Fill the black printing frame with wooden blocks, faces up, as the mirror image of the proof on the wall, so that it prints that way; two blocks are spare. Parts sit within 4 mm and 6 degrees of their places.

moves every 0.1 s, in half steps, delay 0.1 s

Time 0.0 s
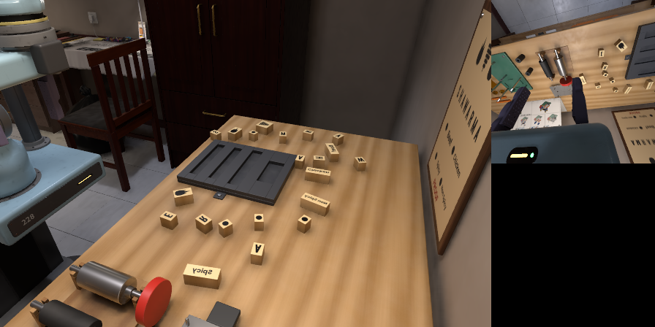C532 R432547352500600499537501593072e370481404

hold
B505500500
B517500500
B530499500
B534499500
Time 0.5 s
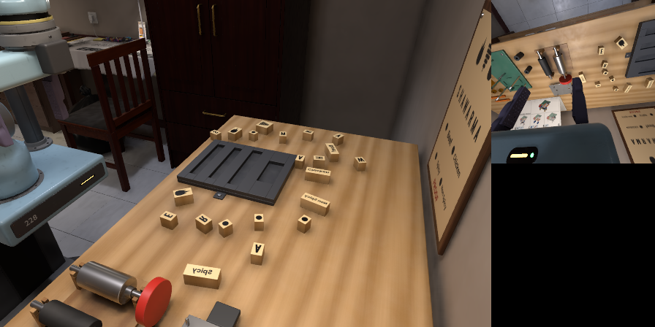C532 R436547351500600499537501593072e372481403

B525500500
hold
hold
hold
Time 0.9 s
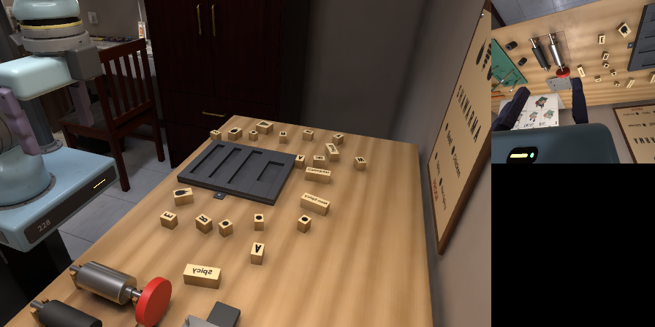C532 R444547347500600499537501593072e382481399

hold
hold
R500502502500502500477
R507514511500506500500
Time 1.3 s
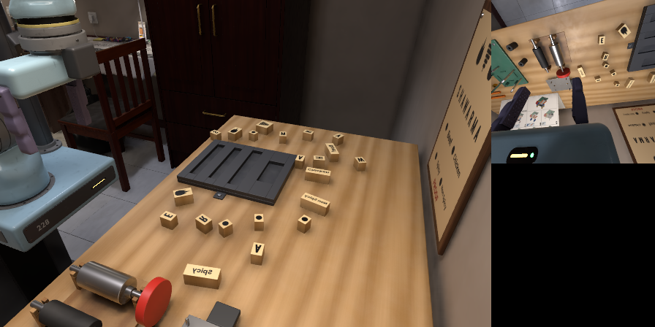C532 R444547347500600499537501593072e381481399

R515530525500514500500
R529556547500528500500
R544584568500542500500
R552606583500550502500
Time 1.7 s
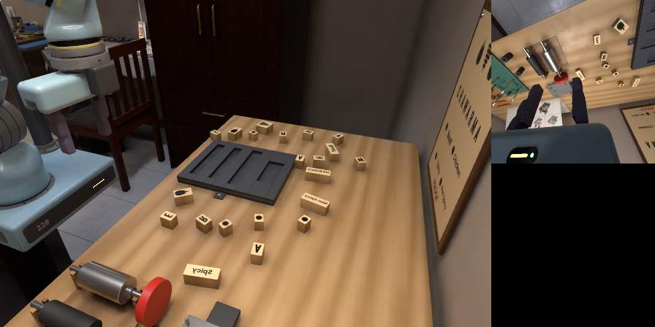C532 R448556355500600499551500586049e383482400

R554618587500552502500
R556624586500554500500
R556626588500556500500
R554612585500552500500
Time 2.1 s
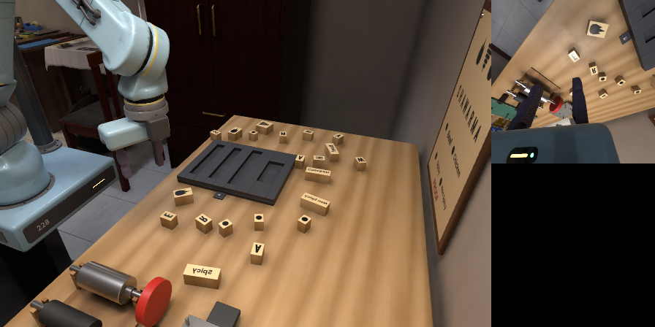C532 R460582374499600500580501560049e397486405

R547594575500546500500
R534566555500536498500
R522540534500522498500
R510516515500510500500
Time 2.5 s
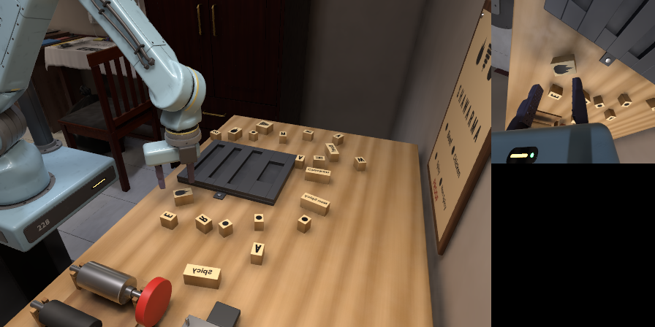C532 R469601388500600500595500533049e412495413

hold
R500500500
hold
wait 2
R500512500
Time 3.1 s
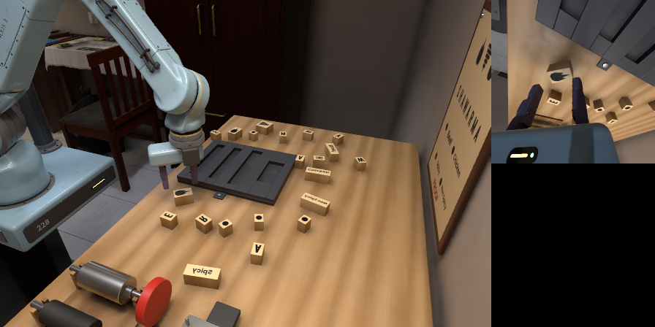C532 R470602390499600500595501530049e414496414

R502526500
R502534500
R500532502
R498522502
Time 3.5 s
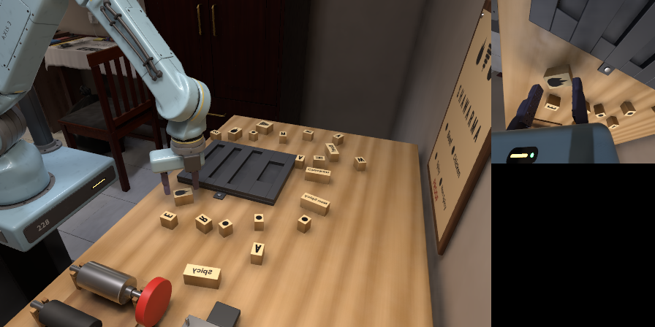C532 R470606389499600500595501530049e417498414

R500508500500500498482
hold
R500500500
hold
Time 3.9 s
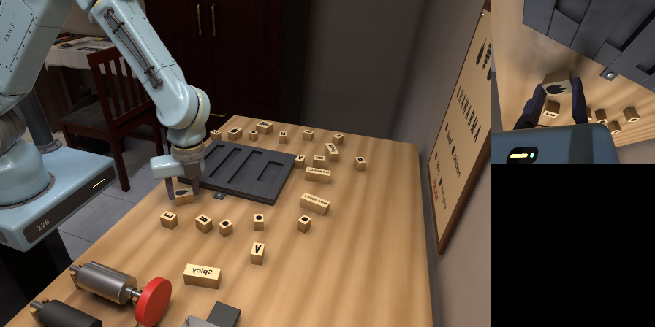C532 R470609390500600500595500530040e418500413

R500498500
R500482500
R504462502502502500500
R517442506502508500500
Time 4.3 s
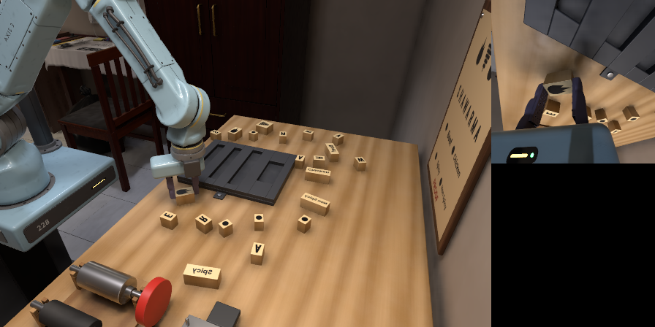C532 R470608390500600500595500530039e417499413

R535438510500516500500
R570454518500530496500
R601478525501542494500e546540533
R622496529501550492500
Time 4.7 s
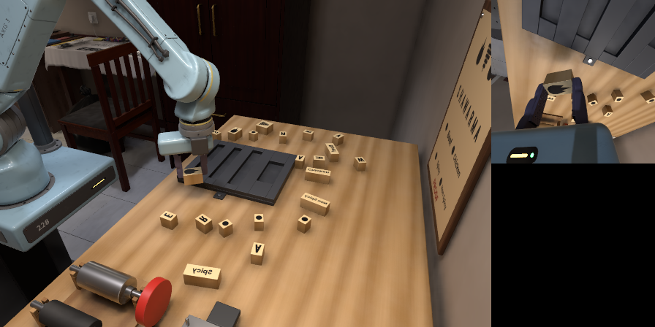C532 R478596392502600500598498518039e415498416

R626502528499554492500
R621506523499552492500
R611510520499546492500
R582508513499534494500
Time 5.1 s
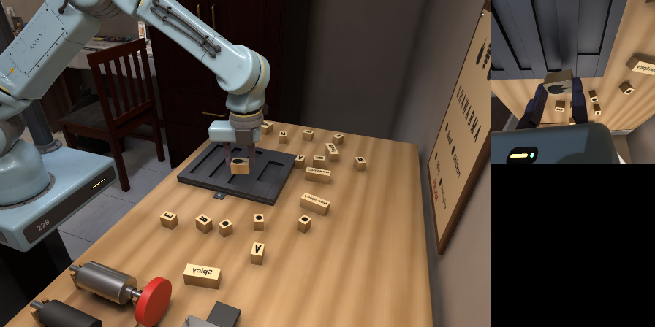C532 R504596398506600499598494480039e430513423

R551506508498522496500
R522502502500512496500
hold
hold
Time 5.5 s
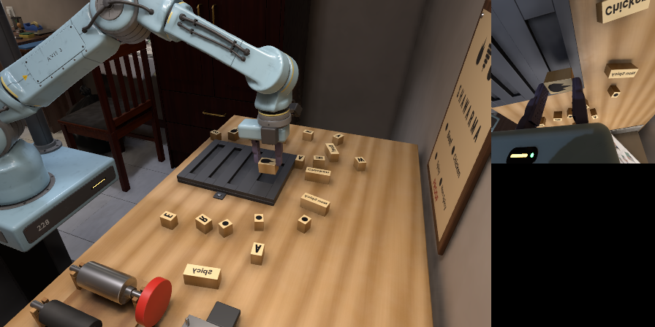C532 R516597400509600496592491463039e437522425

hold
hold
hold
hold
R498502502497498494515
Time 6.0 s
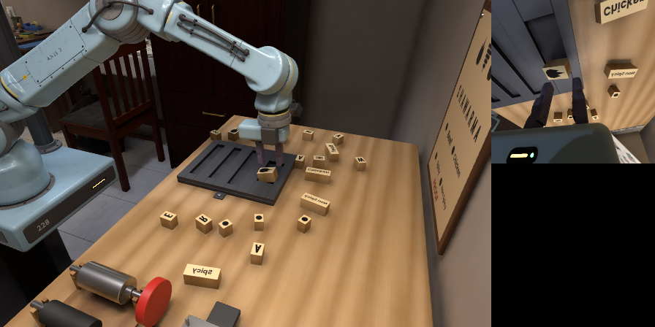C532 R516597400509600497592490462031e437522425

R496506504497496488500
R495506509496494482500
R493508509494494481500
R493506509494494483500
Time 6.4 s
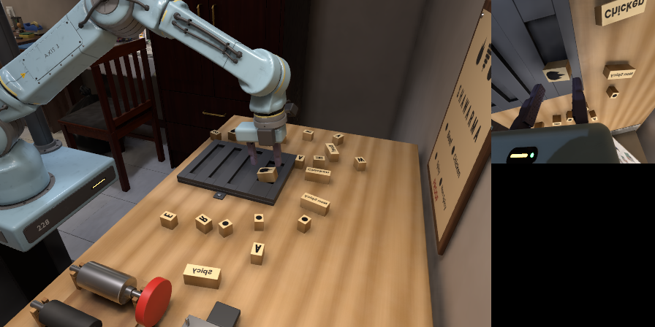C532 R516598401517598495592482465046e434519427

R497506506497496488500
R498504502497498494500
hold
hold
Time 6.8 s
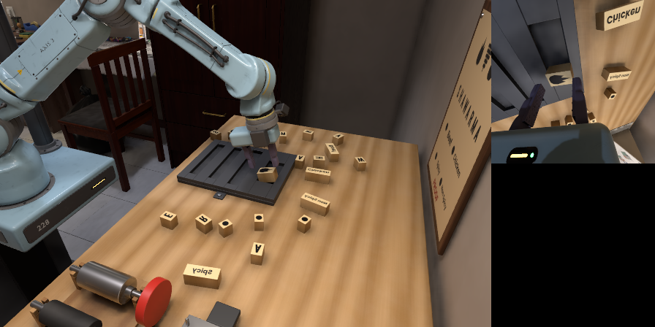C532 R515599402526596493591473468046e431515429

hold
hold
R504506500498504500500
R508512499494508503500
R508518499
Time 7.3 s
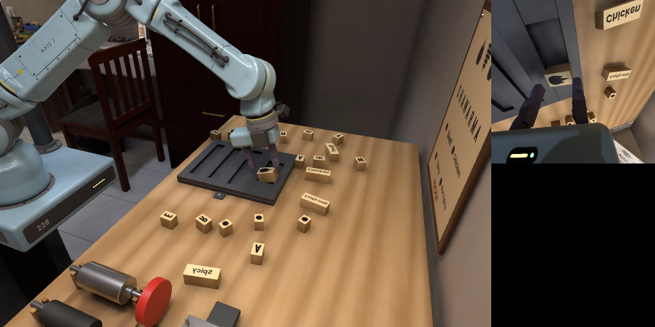C532 R515600402526596491590472467046e432516430

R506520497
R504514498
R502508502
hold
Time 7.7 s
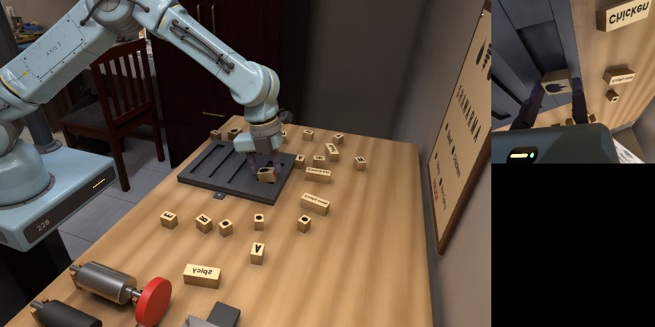C532 R517604402525596489590473466046e434519431

hold
R500500500500500500485
hold
hold
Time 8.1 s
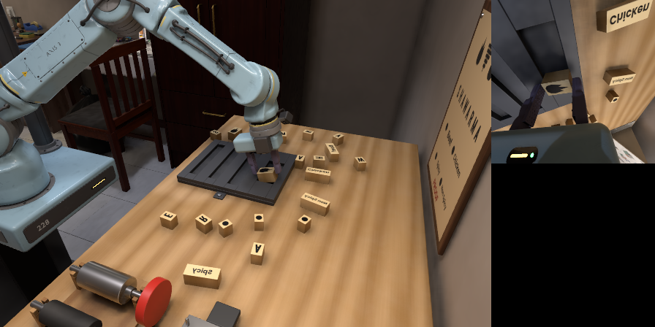C532 R517604402525596489590473466042e434519431

hold
hold
R500494500
R500486500
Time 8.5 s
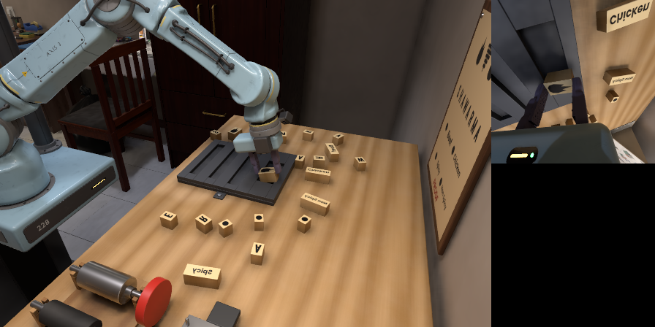C532 R517604402525596489590473466039e434519431

R500480500
R500476500
R500472500
R500470500502500502500
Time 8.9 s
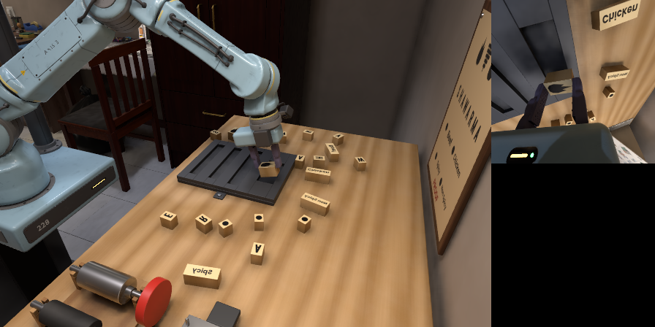C532 R517599402525596489590473466039e433518431

R500484498505502508500
R499500494508504515500
R499510494508504521500
R499510494510502521500
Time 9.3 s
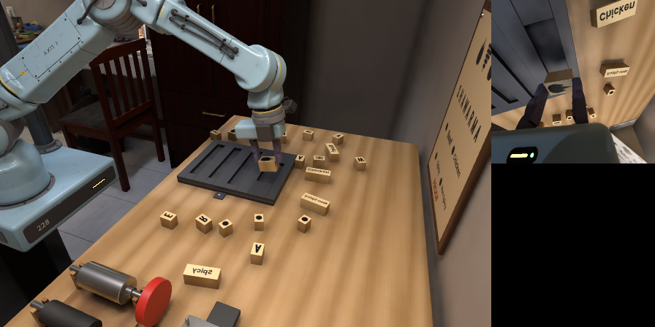C532 R516596401517598492591481463039e434518429

hold
R500502498502500504500
hold
hold
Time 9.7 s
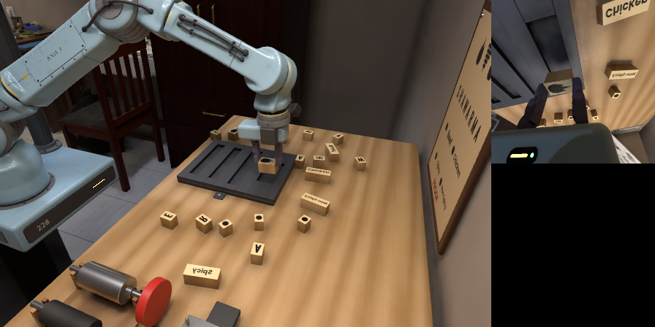C532 R516597401510599496592490462039e437522426

hold
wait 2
R500508500
R500516500498500500500
R500518500
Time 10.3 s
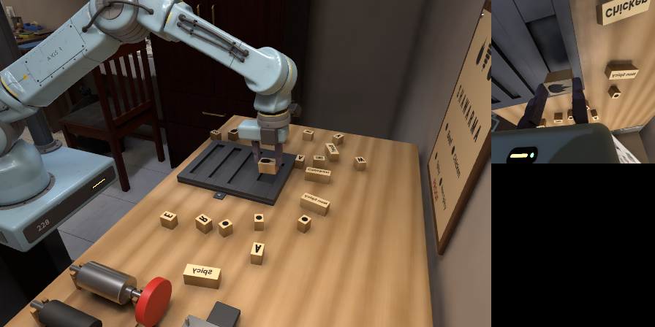C532 R516598401510599496592490462039e437522426

R500516500
R496516500
R494516501
R496512502
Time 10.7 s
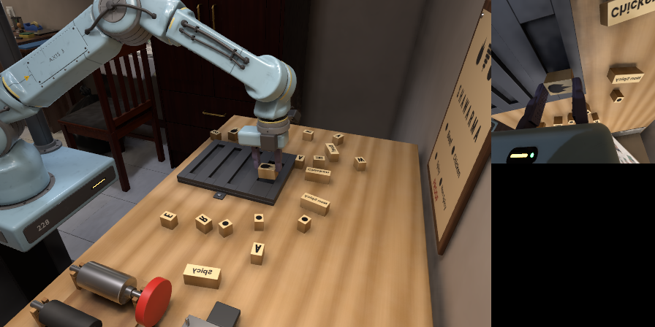C532 R516602401510599495592489462039e438524426

R496512502
R498514500503500506500
R502512496505500511500
R502514496506500513500
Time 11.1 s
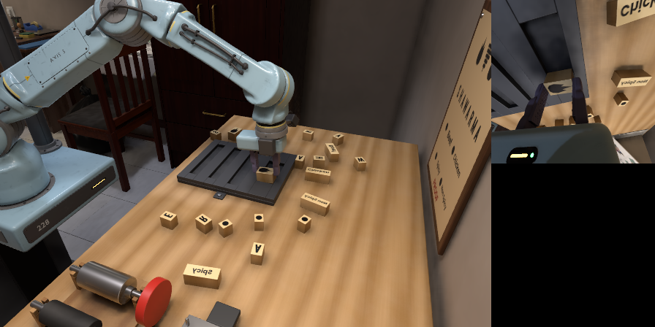C532 R515604401508600496592491462039e439525426

R502508496505500509500
R500504500503500506500
hold
R500502500
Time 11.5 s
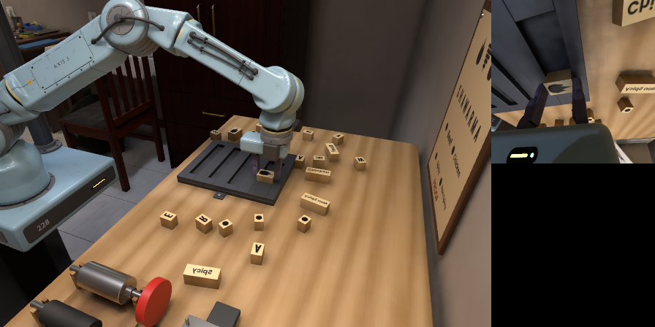C532 R515606400500600499592500462039e441529423

hold
R500502500500500500510
R500502500500500500507
hold
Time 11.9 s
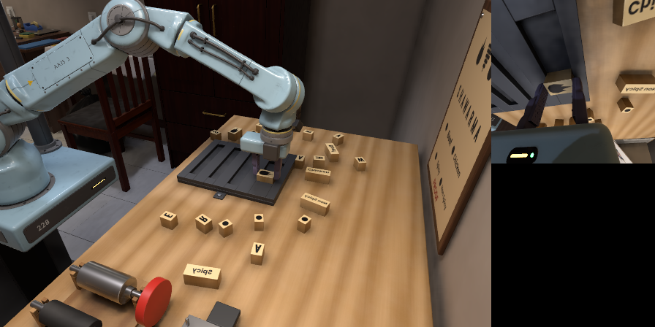C532 R515606400500600499593500462042e442529423

R500500500
hold
R504494500
R506486499
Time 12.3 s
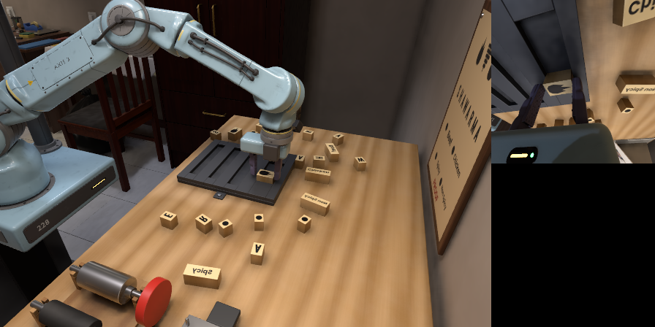C532 R516607400500600499592500462046e442529423

R504476502
R501468512
R500472540500504500500
R502484572500508500500
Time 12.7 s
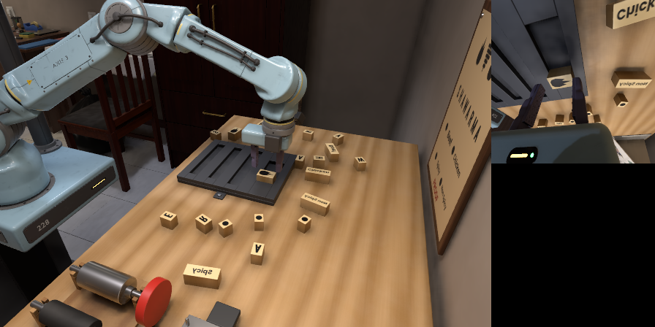C532 R516601402500600499592499462046e441528423

R506494604500510500500
R506498624500510500500
R505500634500512500500
R505500634500512500500
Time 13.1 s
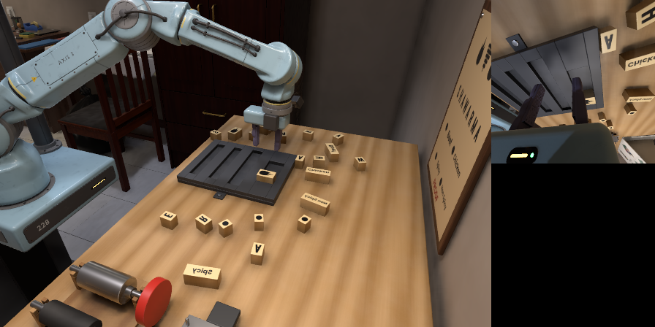C532 R517600426500600499589500455046e439528435

R507504632500512500500
R507508632500512500500
R506514628500510500500
R505518614502510500500
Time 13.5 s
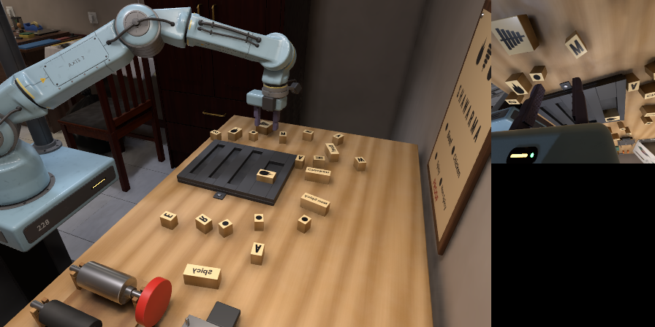C532 R518601455500600499585499447046e438535448

R504516586502508500500
R502510552
R500504522
R501502508500500500500
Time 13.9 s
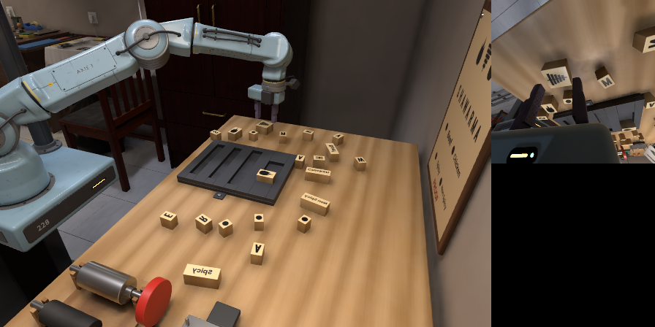C532 R519604471500600500582500443046e439544455

hold
hold
hold
R498508498
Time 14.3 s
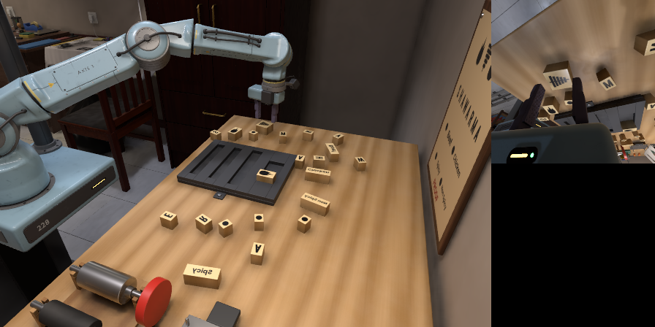C532 R519604471500600499582500443046e439545455

R496520498500502498500
R498526498
R500524498
R500518498
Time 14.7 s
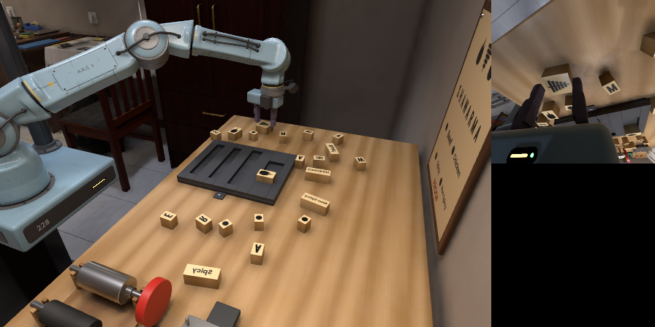C532 R518608471501600499581499442046e438544456

R500508500502500500485
hold
R500500500500500500500
hold
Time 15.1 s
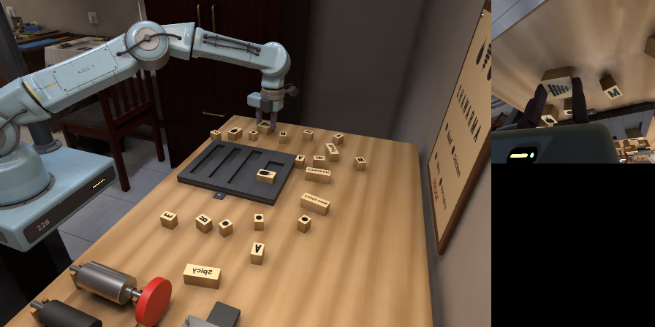C532 R518610471501600500581499442039e439545456

R500498500
R500482500
R500462498500498500500
R497442492500486500500
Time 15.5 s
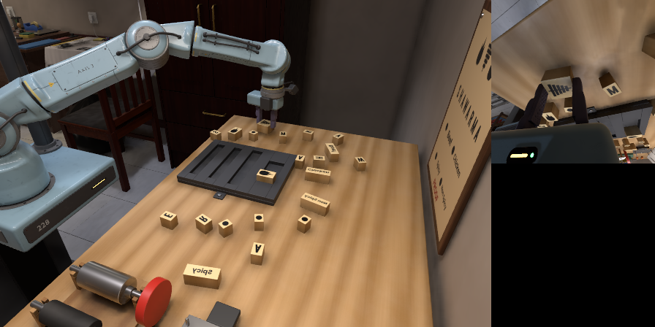C532 R518607471501600500582499442039e438544456

R494436483500470502500
R488452469500444502500
R485480453500420502500
R482496444500406504500
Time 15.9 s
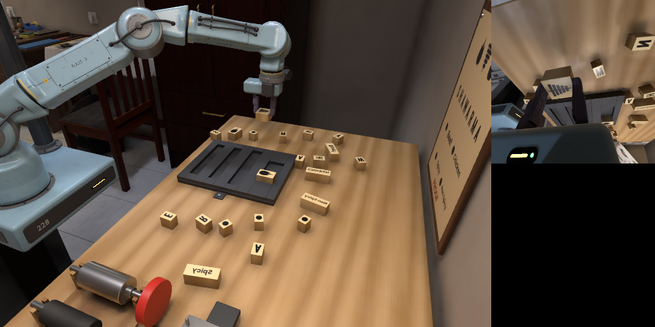C532 R516596466500600500596500471039e437537453

R481498438500400504500
R483500436500398504500
R482500434498398502500e494464460
R484500431498396502500
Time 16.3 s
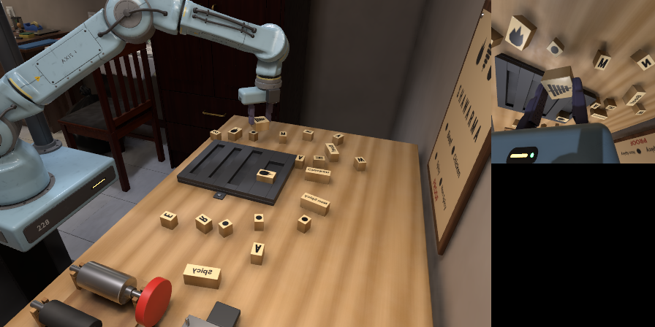C532 R513596452498600499590502544039e435527444

R486500431496394502500
R490500427496392502500
R492500428496392500500
R496500432496394500500
